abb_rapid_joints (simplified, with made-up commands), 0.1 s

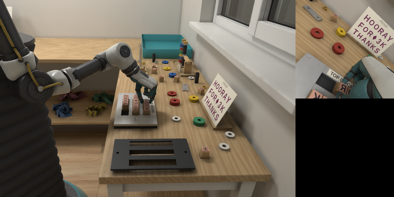R joints 2 8 96 -20 -74 52, 430 -353 44, -1 1 -100, 65 -76 -2, 8, tips 15 30 124, 15 62 125, 7 45 63, -10 42 56, -22 42 51. Torso joints 417. Base. Camera -200 -847 473, 70 54 -46, 62 -78 2
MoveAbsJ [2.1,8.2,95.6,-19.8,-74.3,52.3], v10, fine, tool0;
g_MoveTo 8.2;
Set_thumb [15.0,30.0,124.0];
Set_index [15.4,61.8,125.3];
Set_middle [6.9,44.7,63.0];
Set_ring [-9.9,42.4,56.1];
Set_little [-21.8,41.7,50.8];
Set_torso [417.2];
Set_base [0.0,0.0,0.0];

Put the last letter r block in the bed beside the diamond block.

MoveAbsJ [1.7,7.9,95.5,-20.9,-73.4,52.6], v50, fine, tool0;
g_MoveTo 0.0;
Set_thumb [15.1,31.5,123.5];
Set_index [15.4,60.8,124.8];
Set_middle [6.8,44.8,63.6];
Set_ring [-10.4,41.9,56.7];
Set_little [-21.4,41.8,50.7];
Set_base [0.3,0.0,0.0];
